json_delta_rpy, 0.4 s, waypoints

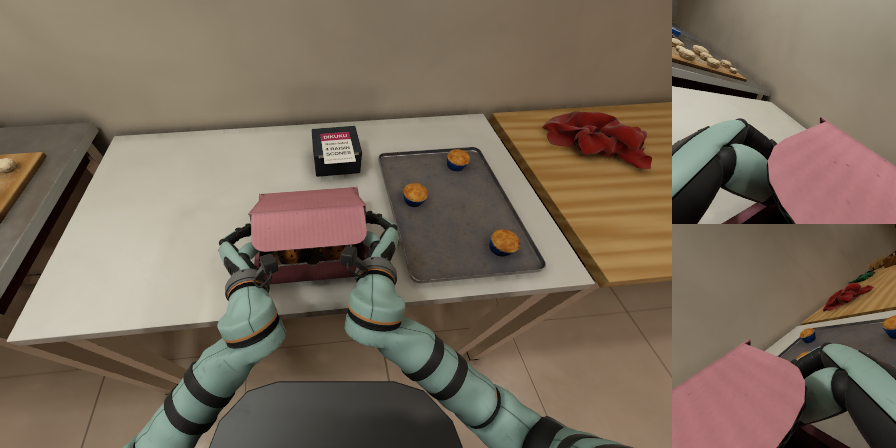R 443 -50 115, 82 48 -30, 51 -86 0, 2, tips 14 33 104, 21 48 106, 5 47 105. L 422 149 115, 90 -31 -30, -33 -94 0, 1, tips 13 -32 104, 17 -45 106, 3 -44 105. Base. Head 0 50. Camera 100 1 572, 59 0 -81, 0 -100 0

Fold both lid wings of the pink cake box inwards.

{"right": {"position": {"x": 0.0, "y": 0.0, "z": -4.0}, "rotation": {"roll": 0.1, "pitch": 0.6, "yaw": 1.3}, "grip": 0.06, "thumb": {"thumb_x": 0.1, "thumb_y": -2.2, "thumb_z": 0.3}, "index": {"index_x": -0.1, "index_y": 1.2, "index_z": 0.0}, "middle": {"middle_x": 0.7, "middle_y": 2.4, "middle_z": 0.2}}, "left": {"position": {"x": 2.0, "y": -2.0, "z": -2.0}, "rotation": {"roll": 0.1, "pitch": 0.7, "yaw": 6.2}, "grip": 0.00, "thumb": {"thumb_x": 0.1, "thumb_y": -11.8, "thumb_z": -3.7}, "index": {"index_x": -0.5, "index_y": 12.1, "index_z": -5.0}, "middle": {"middle_x": 0.4, "middle_y": 4.6, "middle_z": -2.3}}, "base": {"forward": -0.4, "left": -0.2, "turn_left": 0.0}, "head": {"pan": 0.3, "tilt": -0.3}}
